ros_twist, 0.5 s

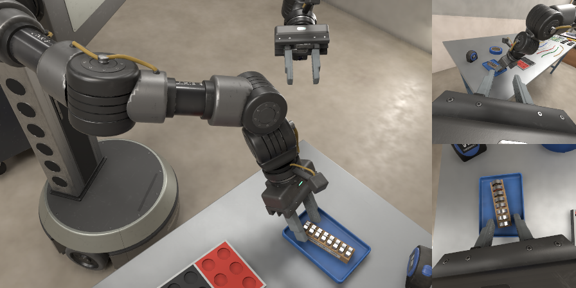R 747 -383 874, 49 -20 -85, -38 -93 0, 42. L 679 -147 1039, 21 -94 -27, -98 -19 -10, 40. Camera 687 -825 1554, -18 65 -74, 96 27 0

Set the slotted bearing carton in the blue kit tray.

right_twist: {linear: {x: -0.001, y: 0.001, z: 0.126}, angular: {x: -0.01, y: -0.01, z: 0.00}}
right_gripper: {position: 0.049}
left_twist: {linear: {x: 0.000, y: 0.000, z: 0.000}, angular: {x: 0.00, y: 0.00, z: 0.00}}
left_gripper: {position: 0.040}
